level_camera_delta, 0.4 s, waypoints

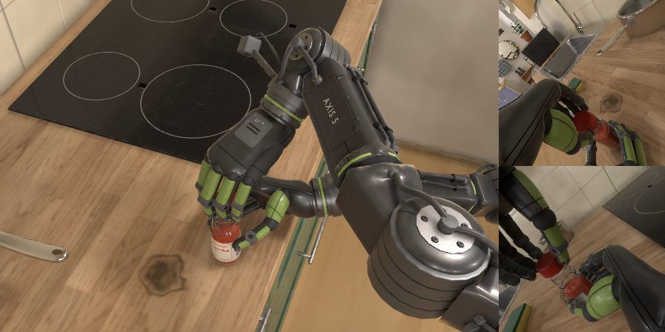R -28 684 486, -71 23 -67, -68 1 73, 36, tips 15 19 124, 21 70 125, 4 70 125, -13 69 122, -28 88 110. L -28 611 488, -15 98 -14, 73 21 65, 31, tips 16 -23 124, 21 -69 126, 4 -70 125, -12 -63 122, -28 -65 109. Camera 737, 1 74 67, 100 -1 0

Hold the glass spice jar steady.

R500501500500500500485t500526493i500485496m500491497r501495498l500501500 L498510499500500500485t502476493i499516495m500509497l500500500
